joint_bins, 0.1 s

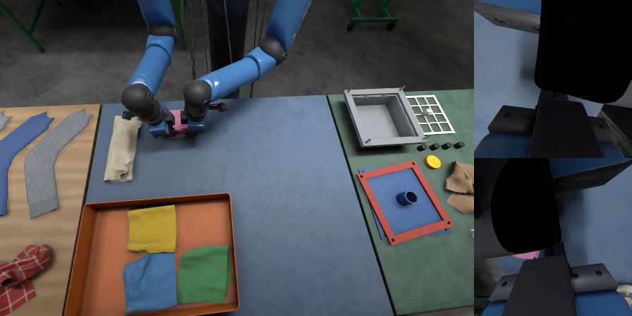R joints 2 -8 113 9 -111 -97, 357 -192 17, -11 15 -98, 98 15 -9, 7. L joints -46 7 96 10 -98 -34, 343 -111 16, -7 -18 -98, -99 -14 9, 8. Torso joints 692. Base. Camera 738 10 704, -39 5 -92, 0 100 6

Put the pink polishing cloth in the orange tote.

128 127 130 128 129 128 18 127 128 130 127 128 129 12 128 128 128 128
